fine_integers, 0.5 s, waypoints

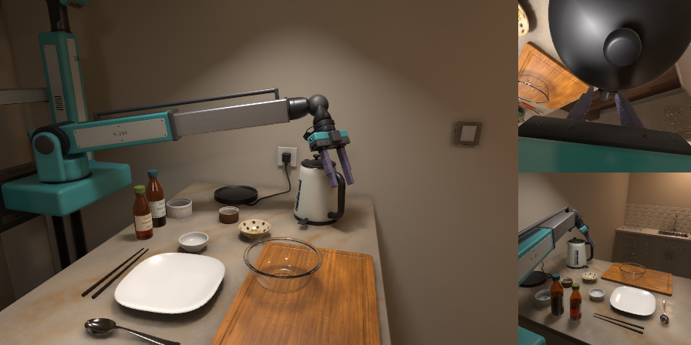R 973 142 166, 37 -40 -84, 74 68 0, 52. Camera 990 -885 488, -26 92 -28, 96 27 0
97275,14192,16643,10419,23766,-3119,5193

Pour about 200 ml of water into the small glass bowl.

96116,14438,22444,5813,25224,-2072,5193
